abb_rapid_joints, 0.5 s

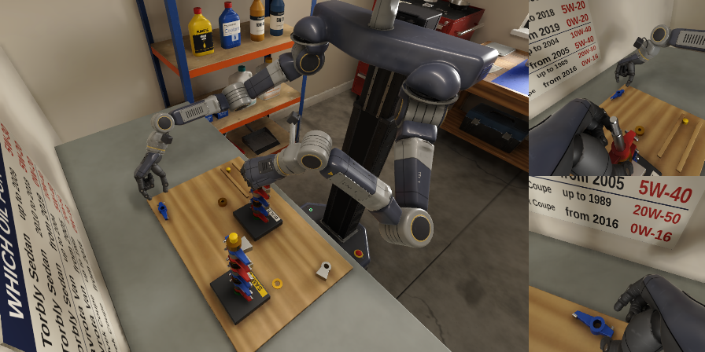R joints 36 59 -53 45 72 -53 -2, 691 -252 75, 0 47 -88, 100 0 0, 24, tips 15 19 124, 15 74 125, 6 43 74, -10 40 66, -22 40 59. L joints 35 58 -59 104 69 -79 32, 460 10 234, -24 -40 -88, -86 51 0, 25, tips 15 -19 124, 15 -75 125, 6 -44 74, -10 -41 66, -22 -39 59. Torso joints 585. Base. Camera 792 462 808, -43 -55 -72, -79 61 1
T_ROB_R: MoveAbsJ [35.6,59.0,-53.5,44.7,72.5,-53.2,-1.6], vmax, fine, tool0;
T_ROB_R: g_MoveTo 24.4;
T_ROB_R: Set_thumb [15.0,19.5,124.2];
T_ROB_R: Set_index [15.2,74.3,125.4];
T_ROB_R: Set_middle [6.1,43.4,74.1];
T_ROB_R: Set_ring [-10.2,40.5,66.0];
T_ROB_R: Set_little [-21.8,39.5,59.4];
T_ROB_L: MoveAbsJ [34.6,58.0,-59.2,104.1,68.5,-78.8,31.9], vmax, fine, tool0;
T_ROB_L: g_MoveTo 24.9;
T_ROB_L: Set_thumb [14.5,-19.2,124.2];
T_ROB_L: Set_index [14.8,-74.5,125.0];
T_ROB_L: Set_middle [6.5,-43.6,73.8];
T_ROB_L: Set_ring [-10.3,-41.1,65.5];
T_ROB_L: Set_little [-21.7,-39.4,58.8];
Set_torso [585.3];
Set_base [0.0,0.0,0.0];

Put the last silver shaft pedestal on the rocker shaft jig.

T_ROB_R: MoveAbsJ [35.6,59.0,-53.5,44.8,72.4,-53.2,-1.5], vmax, fine, tool0;
T_ROB_R: g_MoveTo 24.5;
T_ROB_R: Set_thumb [15.2,19.8,124.2];
T_ROB_R: Set_index [15.1,74.2,125.3];
T_ROB_R: Set_middle [5.8,44.0,73.3];
T_ROB_R: Set_little [-21.5,39.6,59.5];
T_ROB_L: MoveAbsJ [36.3,60.1,-55.9,101.9,73.9,-81.8,27.1], vmax, fine, tool0;
T_ROB_L: g_MoveTo 26.3;
T_ROB_L: Set_thumb [14.7,-18.7,124.3];
T_ROB_L: Set_index [14.8,-75.5,125.0];
T_ROB_L: Set_middle [6.4,-43.7,74.0];
T_ROB_L: Set_ring [-10.3,-40.2,66.2];
T_ROB_L: Set_little [-21.1,-39.5,59.1];
Set_base [0.0,0.1,0.0];
